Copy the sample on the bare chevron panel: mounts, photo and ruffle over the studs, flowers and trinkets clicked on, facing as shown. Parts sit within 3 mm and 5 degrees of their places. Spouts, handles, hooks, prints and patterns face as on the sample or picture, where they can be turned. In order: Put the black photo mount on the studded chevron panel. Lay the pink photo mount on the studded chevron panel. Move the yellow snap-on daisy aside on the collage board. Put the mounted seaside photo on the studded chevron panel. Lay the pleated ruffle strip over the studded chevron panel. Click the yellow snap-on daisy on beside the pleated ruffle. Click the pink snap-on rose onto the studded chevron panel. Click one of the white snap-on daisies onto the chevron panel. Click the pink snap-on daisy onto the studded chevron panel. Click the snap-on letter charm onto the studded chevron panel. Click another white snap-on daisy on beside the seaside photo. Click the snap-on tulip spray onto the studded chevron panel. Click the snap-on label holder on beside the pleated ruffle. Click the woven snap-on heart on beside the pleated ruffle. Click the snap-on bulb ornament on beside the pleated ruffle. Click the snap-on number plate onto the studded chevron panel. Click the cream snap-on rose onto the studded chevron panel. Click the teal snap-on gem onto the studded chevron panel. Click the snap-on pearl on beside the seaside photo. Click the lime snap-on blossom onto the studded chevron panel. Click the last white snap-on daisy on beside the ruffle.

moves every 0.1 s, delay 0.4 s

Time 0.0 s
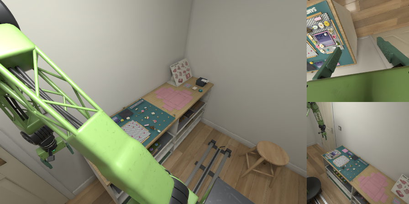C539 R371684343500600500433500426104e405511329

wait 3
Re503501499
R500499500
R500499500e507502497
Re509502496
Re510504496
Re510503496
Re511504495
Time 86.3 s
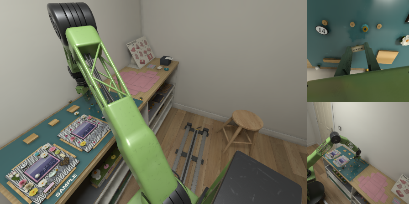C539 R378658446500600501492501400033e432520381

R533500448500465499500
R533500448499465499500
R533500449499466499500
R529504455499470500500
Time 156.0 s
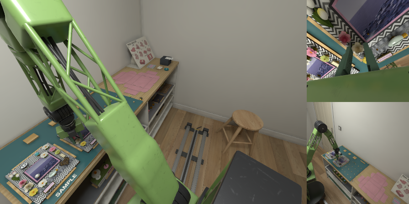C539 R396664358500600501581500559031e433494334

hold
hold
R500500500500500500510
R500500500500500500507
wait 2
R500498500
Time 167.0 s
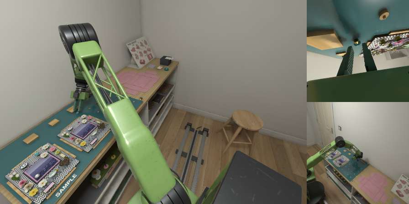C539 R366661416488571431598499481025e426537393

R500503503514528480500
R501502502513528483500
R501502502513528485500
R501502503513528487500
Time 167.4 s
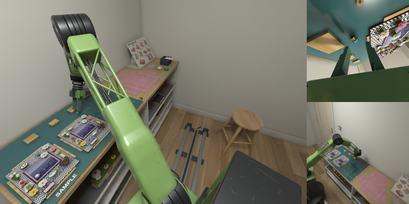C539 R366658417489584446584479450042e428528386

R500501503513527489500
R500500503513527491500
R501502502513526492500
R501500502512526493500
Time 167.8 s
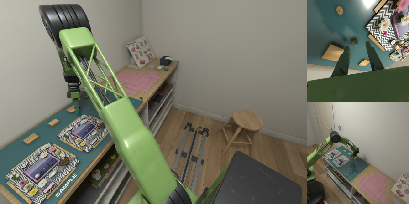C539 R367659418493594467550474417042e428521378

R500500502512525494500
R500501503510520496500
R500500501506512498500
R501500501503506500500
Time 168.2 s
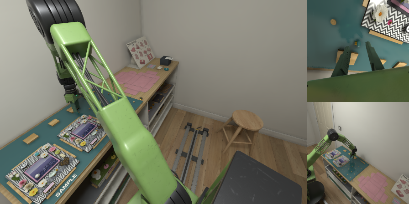C539 R367659419497599487511488401042e427516370

hold
R500500500500501500500
R500500500
hold
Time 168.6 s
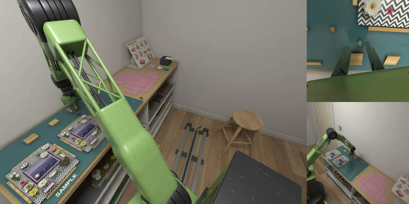C539 R367660420500600499486499401042e426513365

hold
hold
R500506502500498500500
R499511503500497500500
R499513503
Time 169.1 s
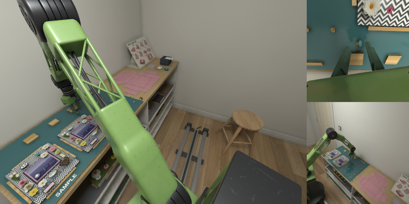C539 R367660420500600500485500401042e426513365

R500509502
R501506502
R500503503
R500500503
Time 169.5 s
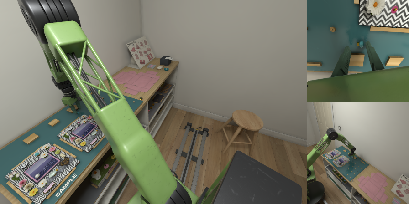C539 R367663420500600500487500401042e425514366

R500498504
R501498505
R501498505
R501499505
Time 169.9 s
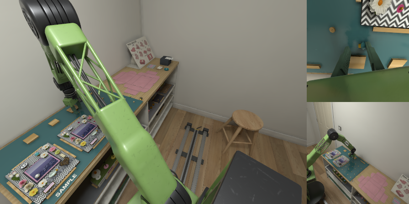C539 R367665422500600500487500401042e424516368

R501499506
R501499505
R501499504
R500498503
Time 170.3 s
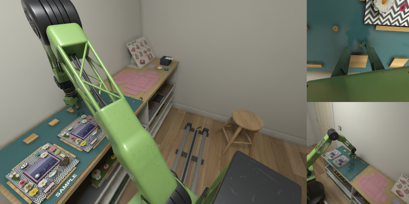C539 R367664423499600500487500401042e425516368

R500497502
R500494501
R500491500
hold
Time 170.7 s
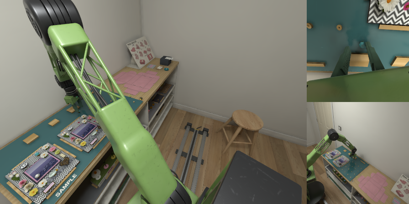C539 R368663425500600500487500401042e425517369

R500498500
hold
hold
R499500496500500500489
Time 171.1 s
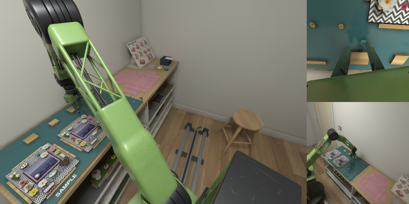C539 R368660426500600500487500401042e426515369

R499501492
R498505490
R498511491500501500500
R499515494
R500515498
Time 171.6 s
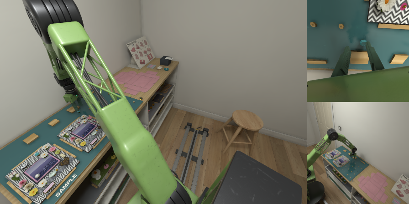C539 R367660425500600500487500401041e426515368

R500512500
R500507500
R500502500
R500501500
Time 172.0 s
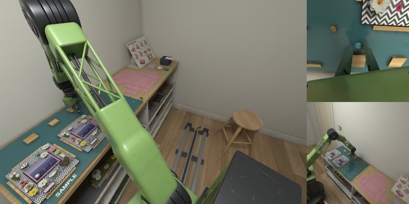C539 R367664422500600500486500401031e424516368

R500501500500500500481
R500500500
hold
hold
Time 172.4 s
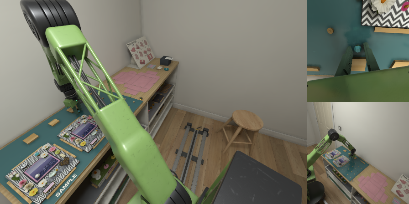C539 R367667422500600500486500401031e423518369

hold
hold
R500500500500500500504
hold
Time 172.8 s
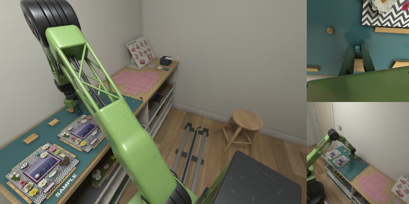C539 R367668422500600500486500401020e423518369

hold
hold
hold
R501493498500498500500
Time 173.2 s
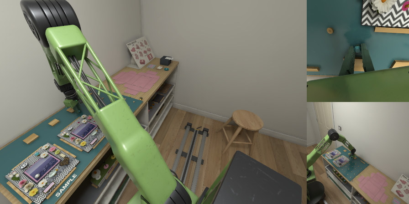C539 R367668422500600500486500401019e423518369

R503486494500494500500
R508476482500483500500
R513473470500471500500
R517479460500462500500
R519491456500458499500
R517501459500462499500
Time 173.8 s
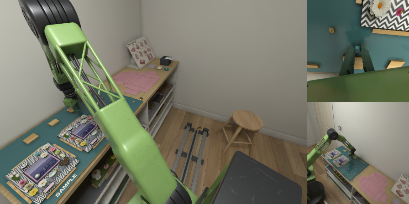C539 R368664420500600500493500400019e424516367

R515504467500469500500
R509508480499480500500
R504509491499491500500
R501508497
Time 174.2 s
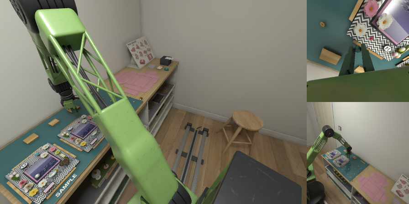C539 R375657403500600500547500412019e430505356

hold
R500501500
hold
hold
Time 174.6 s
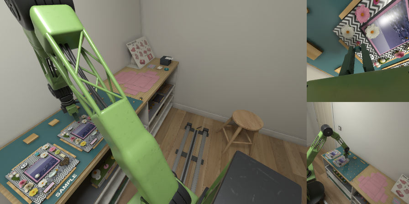C539 R378660395500600500567500426019e431503352

hold
R500504500
R500508500
R500510500
R500509500
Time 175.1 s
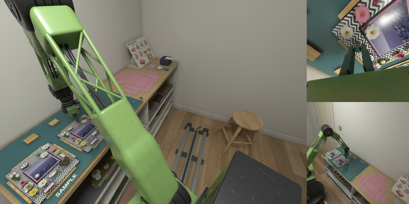C539 R378661395500600500567500426019e430503352

R500509500
R500509500
R500506500
hold
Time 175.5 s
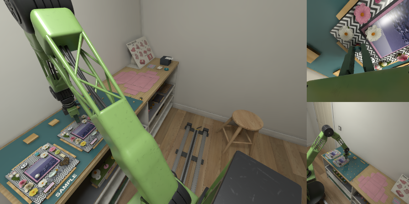C539 R378664395500600500567500426019e429505354

R500502500
R500500500
hold
hold
R501500500500499500510
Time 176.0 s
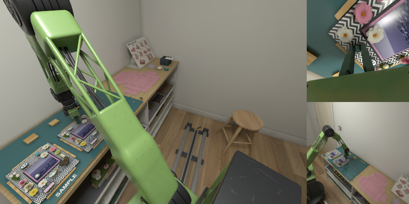C539 R378666395500600500567500426019e427506355

R501500500500499500507
R500500500
hold
R500496500
R500490500
R500484501500501500500
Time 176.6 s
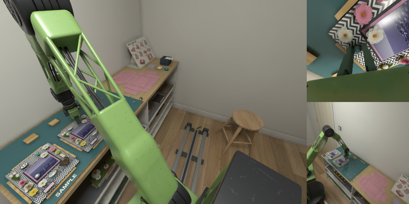C539 R379666395500600500568500426026e428506355

R499479504500502500500
R499481514500504501504
R497489528501509502500
R495498544501514503500
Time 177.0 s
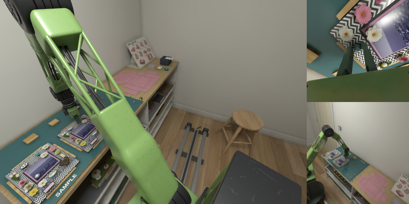C539 R378663395499600500568500426026e428505354

R493501556501518504500
R493500563501520505500
R493500564501521505500
R493500565501521505500
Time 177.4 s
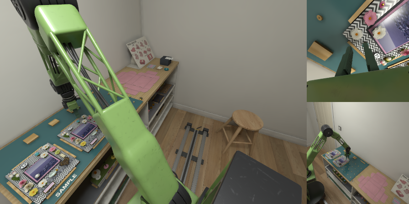C539 R377657404498600501560502420030e432503354

R492501565501521505500
R493501565501520506500
R492500565500521506500
R493500565500521506500
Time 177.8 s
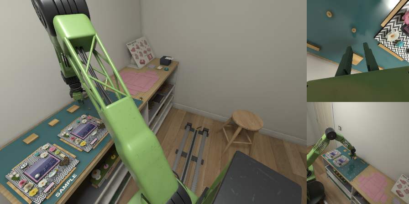C539 R374657430492600503534506406030e434509367

R492500565500521506500
R493499565499520507500
R492501565499520507500
R493501561499519507500
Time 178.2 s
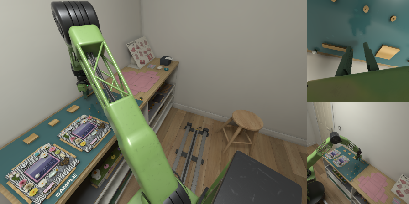C539 R371657458485599506503507400030e435519382

R493500554499517506500
R495502540499513505500
R497505523499507503500
R499505510500503501500
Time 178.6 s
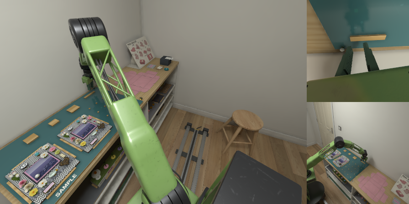C539 R368657486479597510473504404030e436532396

hold
R499501500
hold
R499501500
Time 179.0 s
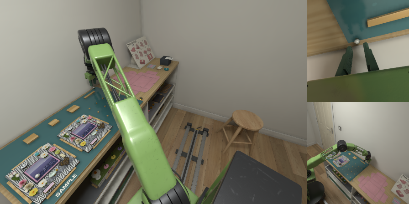C539 R366658500475596511458499409030e436543406

hold
hold
hold
R499504500500497500500
R497509499500494500500
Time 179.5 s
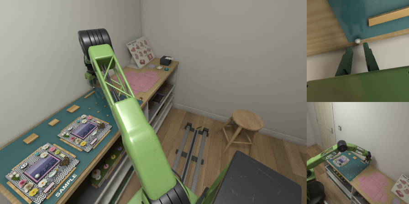C539 R366658501475596512457500410030e436544406

R496513500
R496514501
R496513502
R496512502
R497509501
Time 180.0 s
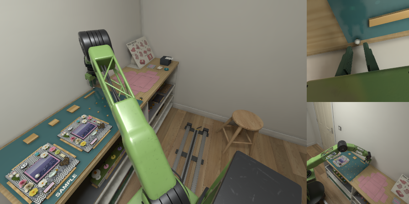C539 R365660500475596511461500408030e435545407

R499506500
R500502500
hold
R500500500500500500481
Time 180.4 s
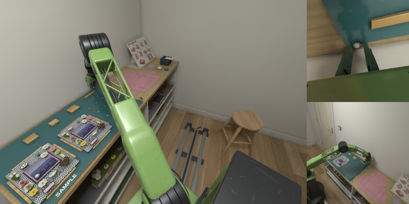C539 R364666501475596510462500407030e434549409

hold
R500500500
hold
hold
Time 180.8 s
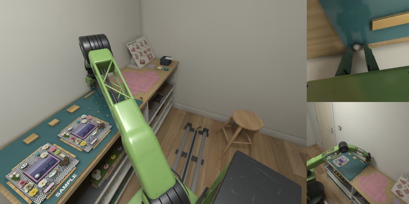C539 R363667501475596510462500407030e433550409

hold
hold
hold
R501494498500499500500
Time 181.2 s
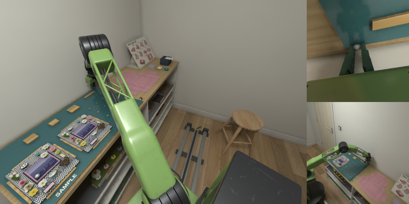C539 R363667501475596510462500407018e433550409

R502486493500498500500
R505476479500495499500
R508473464500491499500
R512478449500486498500
R515490440499484498500
R515499435499483498500
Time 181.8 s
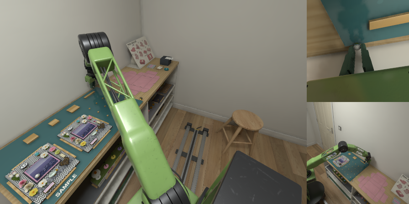C539 R364663499474596510464500407018e434548408

R516500433499482498500
R516500433499482498500
R516500433499482498500
R515500433499482498500
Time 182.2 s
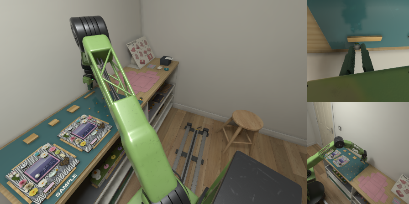C539 R369656477475597505484501401018e438531396

R515500433499482499500
R516500433499482499500
R516500433498482499500
R516501434498482500500
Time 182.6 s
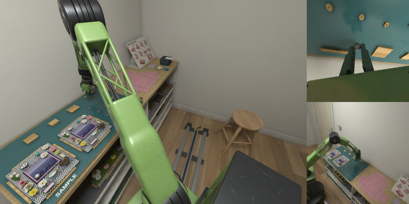C539 R376656448477597499510501401018e440517383

R516501433498482500500
R516500433499482501500
R515500433498482501500
R516500434498482501500
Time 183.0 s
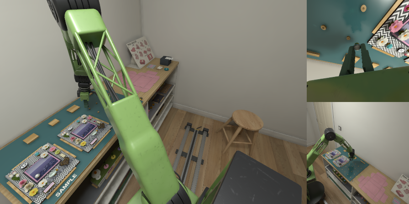C539 R383656420479597492535500406018e443506370

R515500435498482501500
R514501440498484501500
R511502450499487501500
R507505467499491501500
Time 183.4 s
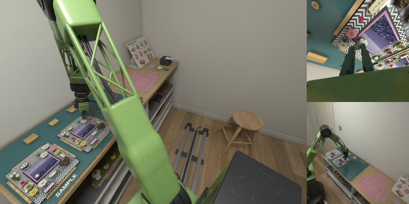C539 R390656392480597486558500419018e445498358

R504507483499495501500
R501506494
hold
R500500499
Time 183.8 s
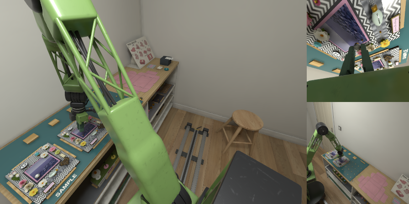C539 R396657369482596480574500433018e445493347

hold
hold
hold
R500505500
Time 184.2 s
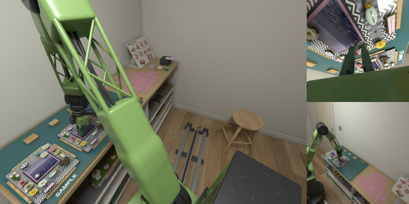C539 R396658366482596479576500435018e444493346

R500509500
R500510500
R500508500
R500509500
R500509500
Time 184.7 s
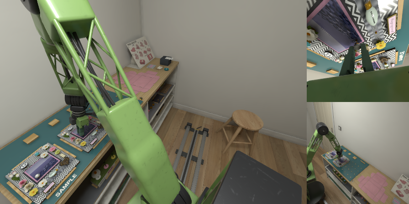C539 R396659366482596479576500435018e443493347

R500506500
hold
R500502500
R500500499
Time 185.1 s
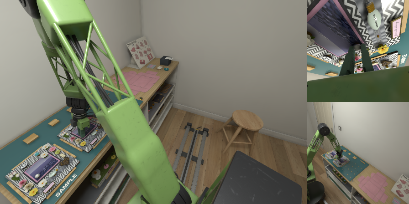C539 R396664366482596479576500435018e441496349

hold
hold
R500500500500500500510
R500500500500500500507
